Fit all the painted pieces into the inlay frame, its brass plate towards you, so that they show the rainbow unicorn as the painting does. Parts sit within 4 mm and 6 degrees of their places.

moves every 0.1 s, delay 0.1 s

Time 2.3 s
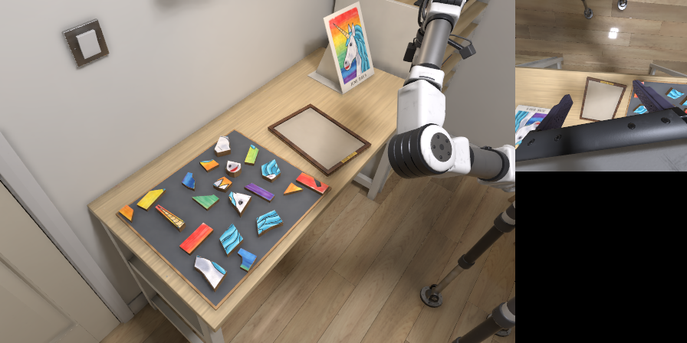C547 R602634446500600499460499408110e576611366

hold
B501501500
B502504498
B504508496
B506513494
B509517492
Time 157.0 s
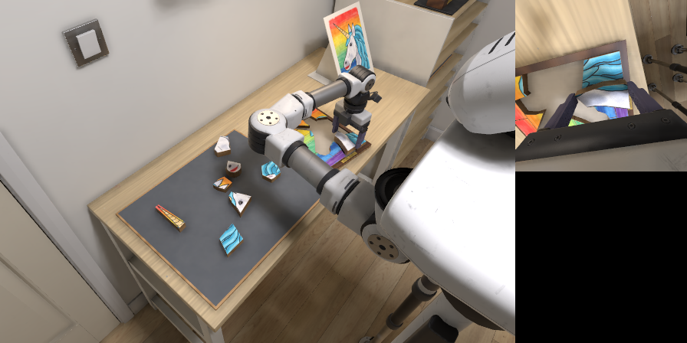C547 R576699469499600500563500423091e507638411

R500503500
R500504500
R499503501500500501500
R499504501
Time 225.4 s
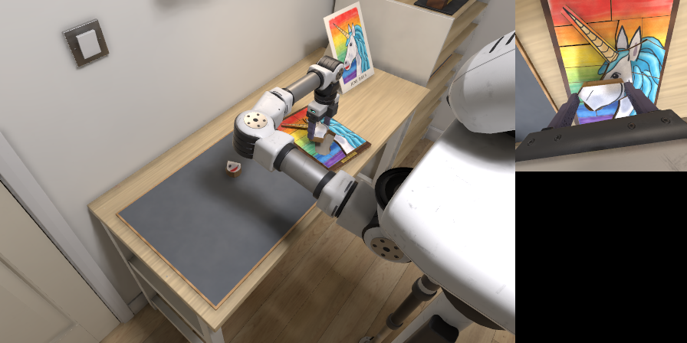C547 R555694474498600500568501574082e498632401

R512502501
R506501501500501499500
hold
hold
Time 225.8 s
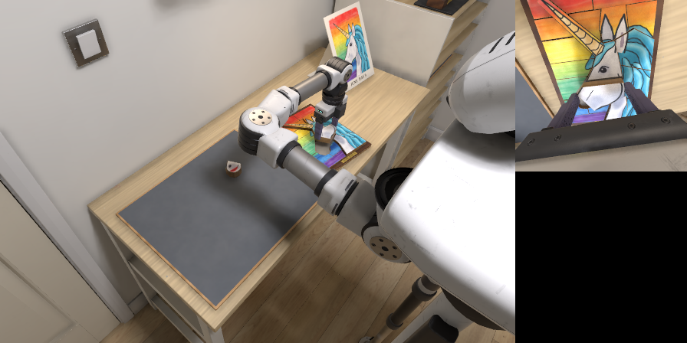C547 R560695475499600500570501571082e501632404

hold
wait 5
R500501500501500501500
R500502500
R500503500
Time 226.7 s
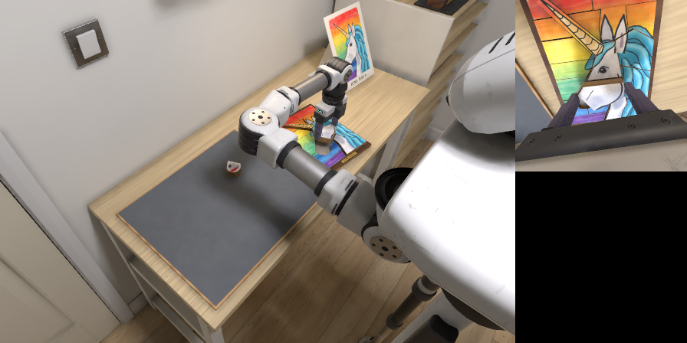C547 R560695475498600501570501571082e501633404

R500503500
R500504500
R500505500
R500505500
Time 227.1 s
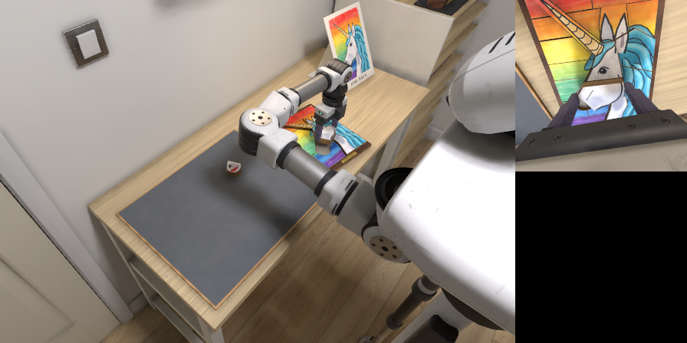C547 R560696475498600501570501571082e501633404

R500504501499500500500
R501503502498500500500
R501503502
R501503501
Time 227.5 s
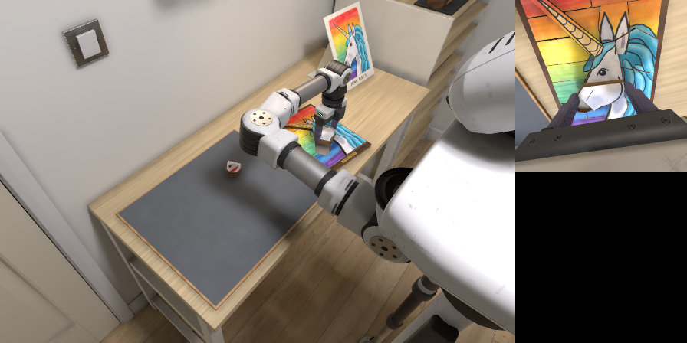C547 R560698475498600499570502572082e502634405

R500504500501500499500
R500505500
R499506500501500499500
R500505500
